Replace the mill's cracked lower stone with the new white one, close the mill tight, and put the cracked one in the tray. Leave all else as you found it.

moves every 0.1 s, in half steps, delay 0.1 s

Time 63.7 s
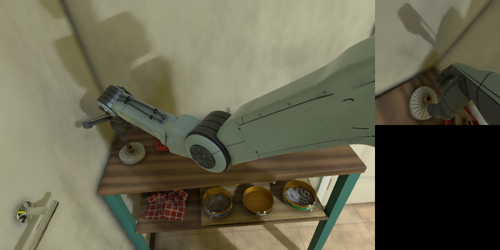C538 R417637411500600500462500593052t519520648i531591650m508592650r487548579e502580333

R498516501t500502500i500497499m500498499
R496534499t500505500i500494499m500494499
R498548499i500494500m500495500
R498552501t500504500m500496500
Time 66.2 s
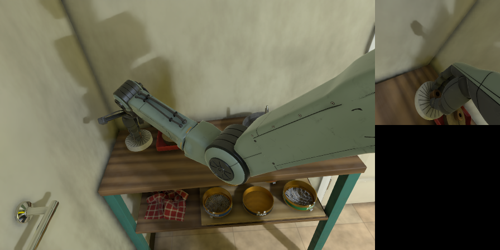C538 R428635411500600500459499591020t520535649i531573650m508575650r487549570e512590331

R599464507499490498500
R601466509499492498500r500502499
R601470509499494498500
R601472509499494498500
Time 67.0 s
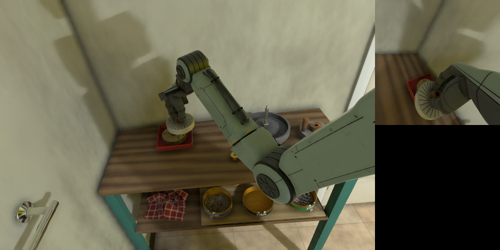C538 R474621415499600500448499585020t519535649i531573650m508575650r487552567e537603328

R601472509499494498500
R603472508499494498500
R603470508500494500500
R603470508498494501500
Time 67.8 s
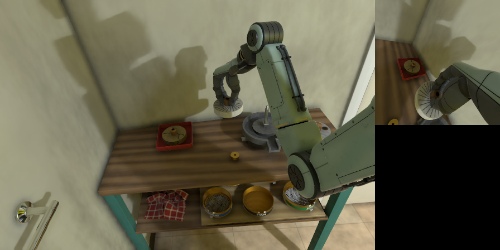C538 R516611418499600500440500580020t520535649i531573650m508575650r487552567e555605330

R603478508500490500500
R601486509500492500500
R591496507
R563510504499498498500
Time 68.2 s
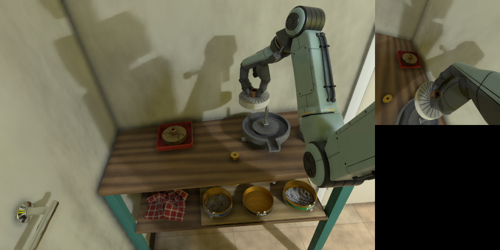C538 R541606420499600500434499575020t520535649i531573650m508575650r487552567e564604334

R535520501
R512512499
hold
hold
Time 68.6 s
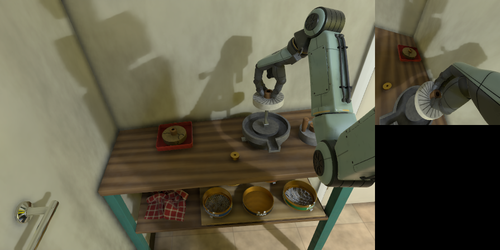C538 R551609420500600500433500575020t520535649i531573650m508575650r487552567e568604333

hold
R502510499
R499526498
R499530498
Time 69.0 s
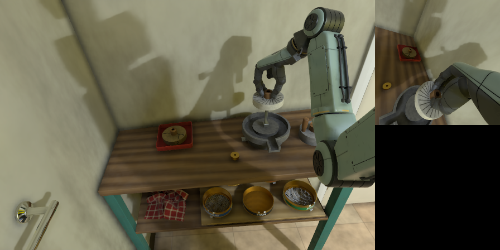C538 R551610421500600500433500575020t520535649i531573650m508575650r487552567e568604333

R499528498
R499528498
R499532498
R500542500
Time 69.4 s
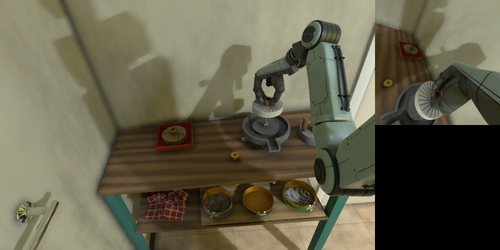C538 R551618420500600500434500575020t520535649i531573650m508575650r487552567e568606329

R500552500
R502552499
R500542500
R500530500
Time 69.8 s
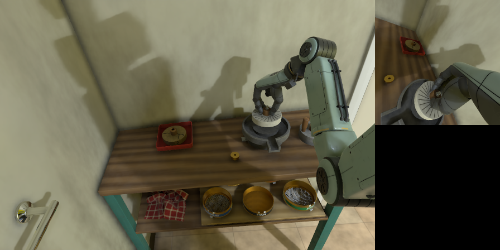C538 R551629420500600500433500575020t520535649i531573650m508575649r487552567e567608324

R500518500
R500510500
hold
Rm500492497
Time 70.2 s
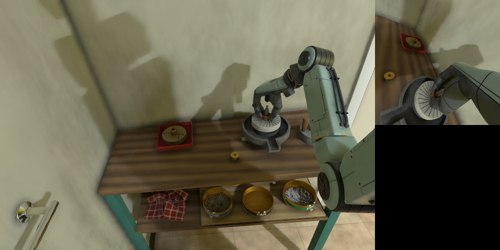C538 R551634420500600500434500575020t521535649i531573650m508574649r487552567e567609322

hold
R500502500500502500500t498524492
R500502500500512500500
R500500500500524500500
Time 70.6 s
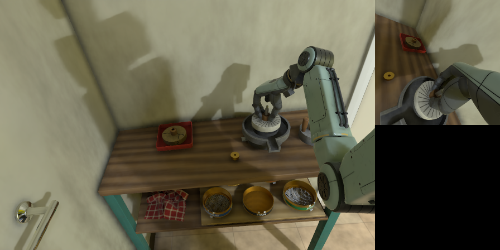C538 R551634420500600500434500576020t523535649i531573650m508574649r487552567e567609322

R500500500500530500500
R500500500500528500500
R500496500500518500500
hold
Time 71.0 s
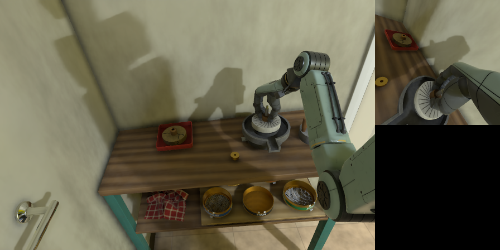C538 R551635420500600500451500587020t520535649i531573650m508575649r487552567e565611317

hold
hold
R500502500
R500508500
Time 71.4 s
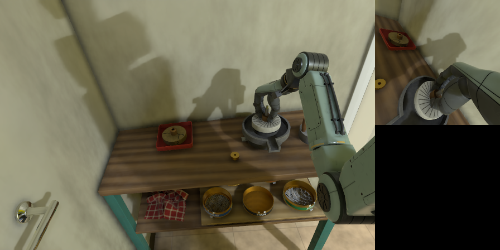C538 R551634420500600500453500588020t520535649i531573650m508575649r487552567e565611317

R500510500
R500508500
R500504500
R500502500
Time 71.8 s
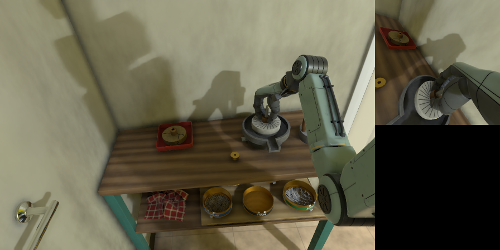C538 R551636420500600500453500588020t520535649i531573650m508575649r487552567e565611316

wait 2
R500504500t500512497i499494498m500495498
R500502500t501500500i500500501m500499500
Rt500499500i500501500m500501500
R500500500
Rt500500499i500501499m500501500
R500494500i500501500m500501500
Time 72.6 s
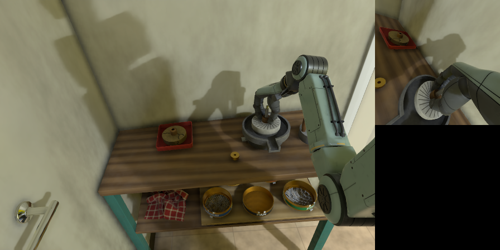C538 R551636420500600500453500588024t520532649i531575650m508576649r487552567e565611316

R500470500t500496500i500505500m500505500r500500501
R500444500t499492500i499511500m500510500r500498505
R500426500t499490500i499513499m500512500r500497508
R500420500t500490500i500512500m500511500r500497508
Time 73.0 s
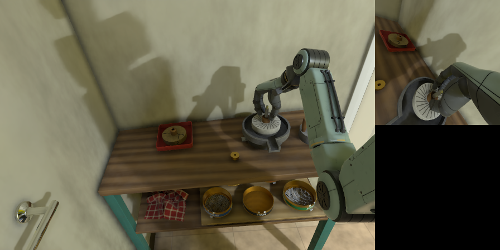C538 R551630420500600500453500588032t520529648i531580650m508581649r487551569e565610318

R508428500500504500500t500491500i500510500m500509500r500499506
R516444500498510501500t500495500r500500504
R532472496498516501500r500500503
R548500496500520500500
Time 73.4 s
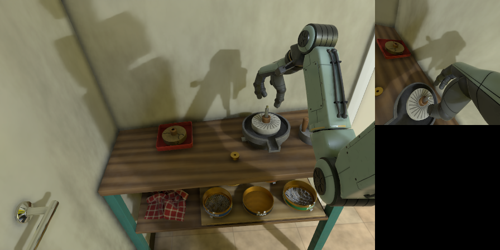C538 R552615420500600500457500590057t519518648i531594650m508594649r487549578e566608325

R570524492500522500500
R586540490500524500500
R593546490499524498500
R595548492499524498500
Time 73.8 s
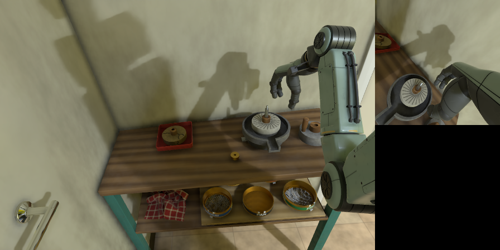C538 R567619419499600500472500596058t519518648i531595650m508595649r487548579e569609321

R593548492499524498500
R589546491499524498500
R574538491499520498500
R556528492502514499500
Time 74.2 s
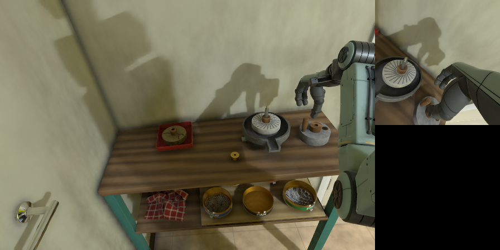C538 R588629417499600499490500600058t519518648i531595650m508595649r487548579e572611315

R530514496
R508504500499502498500
hold
hold
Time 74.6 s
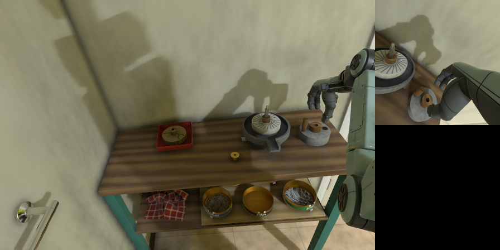C538 R595633416499600500497500600058t519518648i531595650m508595649r487548579e573611313

R500516500t500503500i500498500m500499500
R499536498t500506500i500495500m500495500
R497552497
R498556499t500504500i500495500m500496500
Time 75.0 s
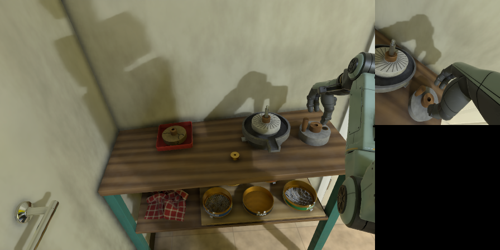C538 R595637416500600499497500600054t519520648i531593650m508593649r487548579e573612312

R499550498t500503500i500495500m500496500
R500536500t500503500i500495500m500496500
R500520500t500503500i500495500m500496500
Rt500503500i500495500m500496500
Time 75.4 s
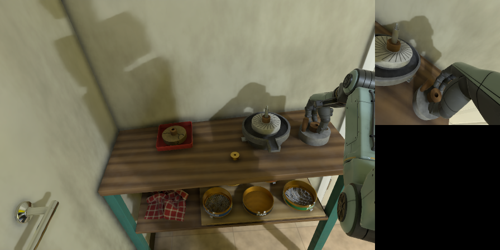C538 R595647415500600499497501600043t519525648i531586650m508587649r487548579e572613308

Rt500503500i500495500m500496500
Rt500503500i500495500m500496500
Rt500504500i500495500m500496500
Rt500504500i500499500m500501500
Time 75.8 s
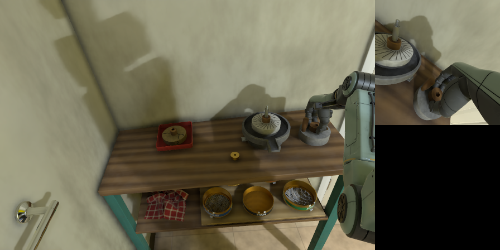C538 R595648416500600500497500600034t519528649i531580650m508583650r487548579e571613308

R499500498t501511498i499494498m500495498r500500499
Rt502523494i498488496m500489496r500500496
Rt503532489i498483494m499484494
Ri498483495r500500496
R500494500t503532489i498482495m499484494r500500497
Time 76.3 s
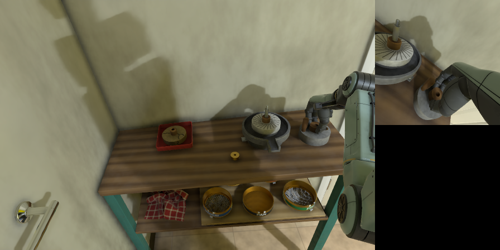C538 R595648415500600500497500600030t519531648i531579650m508581649r487548576e571613308

R500472500i497482495r500500497
R498444501r500500497
R495414503m500484494r500501497
R488396501
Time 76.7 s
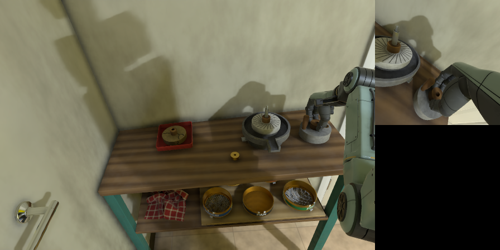C538 R595643415500600500497500600029t519531648i531579650m507581649r487548572e572612309

R478390502502502499500r500501497
R468396504500502500500
R454406506
R440414507r500502499
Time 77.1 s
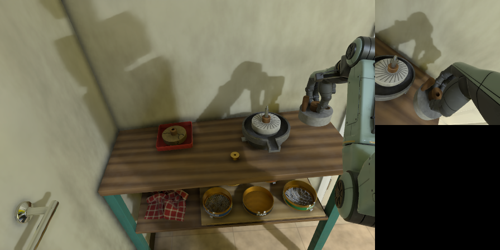C538 R590622416500600500498500600029t519531648i531579650m508581649r487550569e573610316

R423430508
R413444508
R407456510500502500500
R406464510
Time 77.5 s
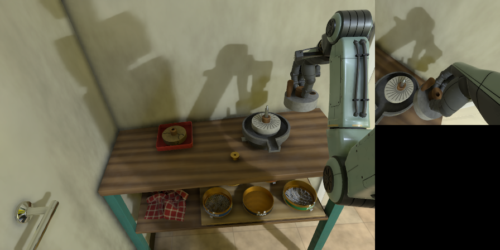C538 R574607418500600500498500600029t519531648i531579650m508581649r487552568e570608325

R409476509
R419488507
R443506504
R469518502
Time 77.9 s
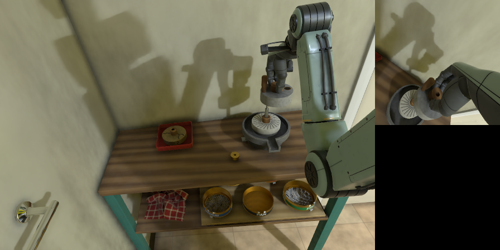C538 R555603420501600500499500600029t519531648i531579650m508581649r487552568e562606329

R489514499
hold
hold
hold
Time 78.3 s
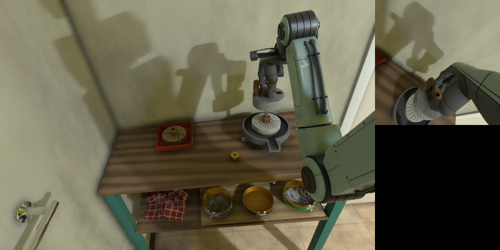C538 R550606420501600500499500600029t519531648i531579650m508581649r487552568e560607327

R500494500
hold
R500502500
R501520498
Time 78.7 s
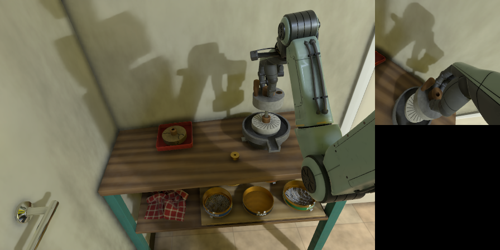C538 R550606420500600500499500600029t519531648i531579650m508581649r487552568e561607327

R501532498
R499536498
R499534498
R499530498
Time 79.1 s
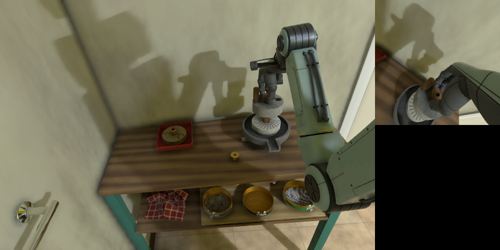C538 R550615420500600500499500600029t519531648i531579650m508581649r487552568e561609323

R501526498
R500524500
R499526498
R500526500
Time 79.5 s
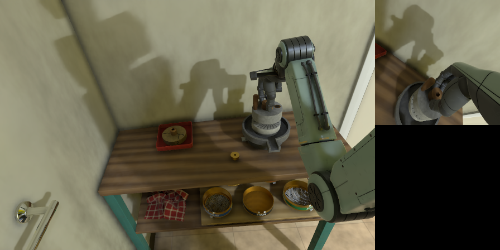C538 R550622420500600500499500600029t519531648i531579650m508581649r487552568e561610318

R500522500
R502518499
R502512499
hold
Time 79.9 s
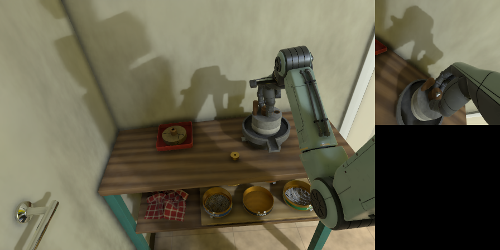C538 R551627420500600500499500600029t519531648i531578650m508580649r487552568e562611315

hold
R500504500t502517496i498491498m500492498
R500502500t500501500i500499500m500499500
Rt500499500i500501500m500501500
R500500500
Rt500500499i500501500m500501500
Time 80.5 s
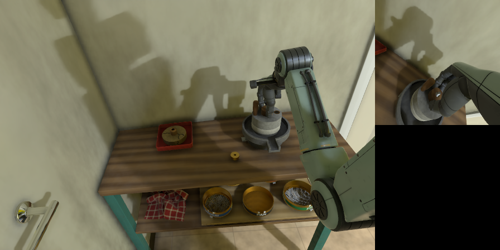C538 R551627420500600500499500600032t519529649i531579650m508581650r487552568e562611315

R500494500i500501500m500501500
R499472498t500496500i500505500m500505500r500500501
R499448498t500493500i499511499m500510500r500498505
R498434499500498500500t500491500i499512499m500511500r500499506
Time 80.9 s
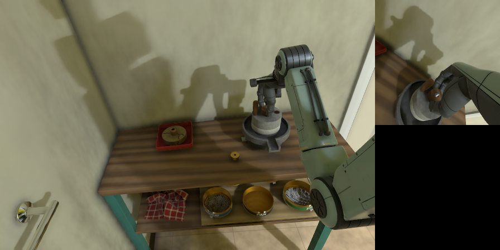C538 R551625420500600500499500600036t519527648i531582650m508584650r487552568e561611316

R498432499500494500500t500491500i500511500m500511500r500499506
R493452496498494501500t500491500i500510500m500510500r500499506
R490476492498496501500m500506500r500498505
R492490494m500502500r500499504
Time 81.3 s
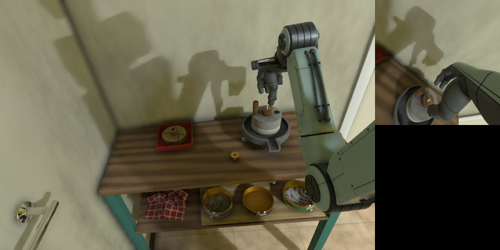C538 R550612420500600500496500600061t519516648i531596650m508598650r487550576e561609323

Ri500501500
hold
hold
R500500500t500499501i499501501m500499500
Rt500494501i497507501m499488497
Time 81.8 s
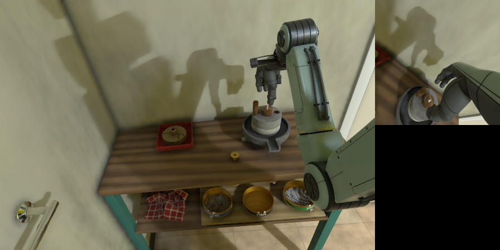C538 R549610419500600500495500600068t519513648i531600650m508600650r487549580e561608324

Rt500485501i493516501m499465477
Rt501479499i493520499m500457455
Rt501481498i493517497m501468451
Ri495509497
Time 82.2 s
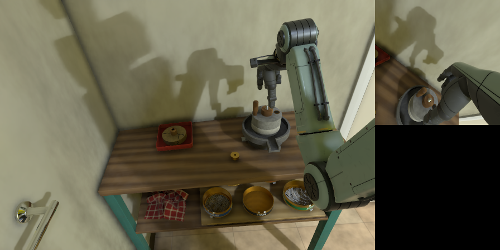C538 R549610419500600500495500600075t519495649i523620650m507558615r487549580e561608324

Rt500495499
Ri499501500m500499493
Rm500501495
Rm500501496
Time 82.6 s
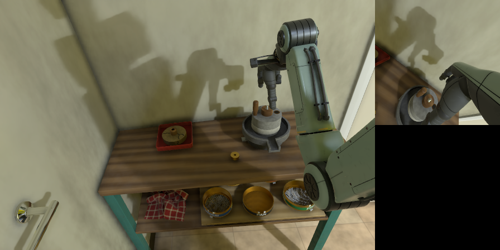C538 R549610419500600500495500600082t520487647i520626648m508552592r487549580e561608324

hold
Rt500505501i500494501
R492496494t500509501i500491501
R479488485500498500500t500511501i500489501
R459490469500492500500t500511500i500490500
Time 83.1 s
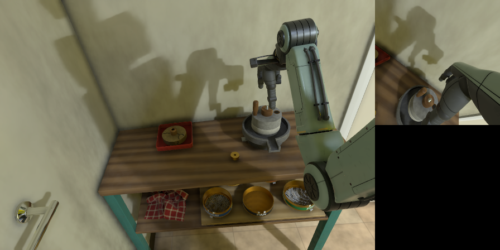C538 R548610418500600500495500600075t520492648i520619649m508553590r487549580e560608323

R439496456500486500500t500511500i500490500
R428504446500484500500t500511500i500490500
R425510443500484500500t500511500i500490500
R430526446498484501500t500511500i500489500
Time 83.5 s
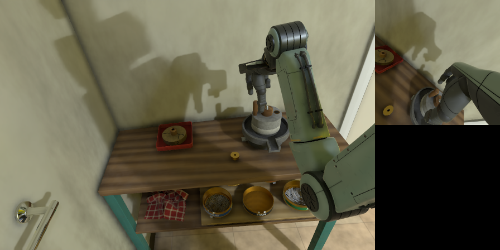C538 R536609410500600500486500599054t520506649i520606650m508553590r487549580e557610318

R438544454498484501500t500511500i500494500
R451566463499484502500t500503500i500495500
R464582472499482502500t500502500i500495500
R475592482501484502500t500499500i500499500
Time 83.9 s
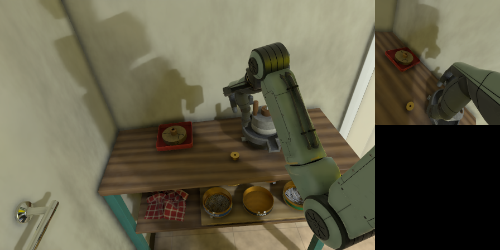C538 R522618399501600500474500597038t520518649i520596650m508553590r487549580e557613307

R485596489501486502500t500510499i501491499m500500498r500500499
R492586494501488502500t500501500i500499500m500499500r500499500
R499568498501490502500t500504500i500496500m500499500
R502542499500494500500t500498501i499503501m500500501r500500501
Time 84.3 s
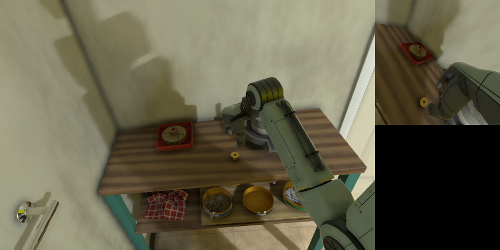C538 R518636396500600499464501593031t520521648i520590649m508553589r487549579e561615296

hold
R500502500t500499500
hold
Rt500502500i500499500
R500512500t500505500i500495500
